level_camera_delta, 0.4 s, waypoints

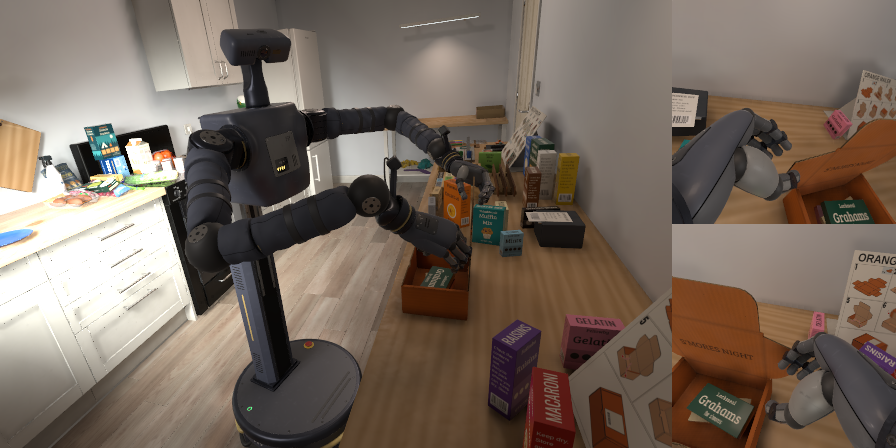R 178 355 669, 21 84 49, 92 0 -40, 44, tips 15 18 125, 21 77 126, 4 77 125, -13 76 121, -27 77 109. L 340 344 959, -29 53 -80, -94 -1 34, 27, tips 15 -26 125, 21 -68 125, 4 -68 125, -13 -68 121, -27 -70 109. Base. Camera 1401, -4 38 93, 99 10 0

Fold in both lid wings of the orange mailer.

R534492447538495484487t500506500i500492500m500492500r500493500l500493500 L500500500500500500499t500500499i500500500m500500500r500499500l500499500 B500500500
